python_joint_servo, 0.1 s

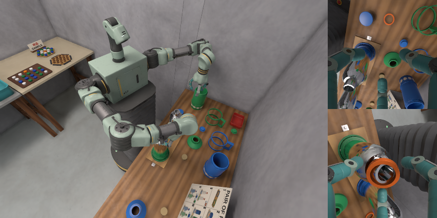R joints 98 10 -102 80 -102 126 53, 424 -43 274, -48 -15 -86, -79 50 35, 68, tips 0 -42 147, 36 21 147, -36 21 147. L joints 99 67 -78 124 -123 132 76, 370 329 344, 0 -1 -100, 42 91 -1, 61, tips 0 39 147, 34 -19 147, -34 -19 147. Torso joints 426. Base. Camera 698 -355 1025, -42 47 -78, 71 70 4
right.servo_j([1.712, 0.182, -1.772, 1.399, -1.774, 2.193, 0.917])
right.gripper.move(0.068)
right.move_thumb(0.000, -0.042, 0.147)
right.move_index(0.036, 0.021, 0.147)
right.move_middle(-0.036, 0.021, 0.147)
left.servo_j([1.731, 1.178, -1.359, 2.172, -2.150, 2.303, 1.330])
left.gripper.move(0.061)
left.move_thumb(0.000, 0.039, 0.147)
left.move_index(0.034, -0.019, 0.147)
left.move_middle(-0.034, -0.019, 0.147)
torso.move(0.426)
base.move(0.000, 0.000, 0.000)

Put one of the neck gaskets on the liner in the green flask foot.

right.servo_j([1.714, 0.175, -1.782, 1.383, -1.770, 2.204, 0.898])
right.move_middle(-0.037, 0.021, 0.147)
left.gripper.move(0.062)
